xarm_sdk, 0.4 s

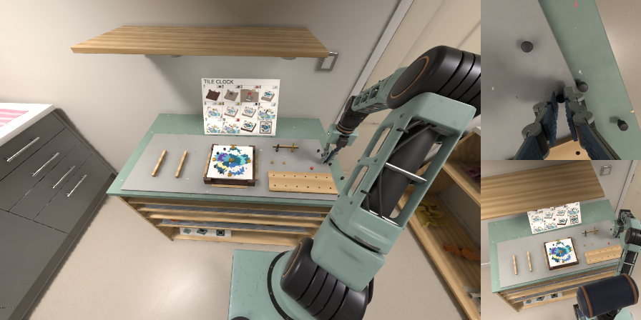R 530 -242 906, -1 0 -100, -16 -99 0, 11. Base. Camera -3 140 1491, 65 4 -76, 6 -100 0
arm.set_servo_cartesian([530.0, -242.0, 905.6, 179.8, 0.3, -9.2])
arm.set_gripper_position(71)
base.move(0.0, 0.0, 0.0)

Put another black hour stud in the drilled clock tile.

arm.set_servo_cartesian([530.4, -233.0, 920.7, 179.8, 0.2, -9.2])
arm.set_gripper_position(41)
base.move(0.1, -0.1, 0.0)
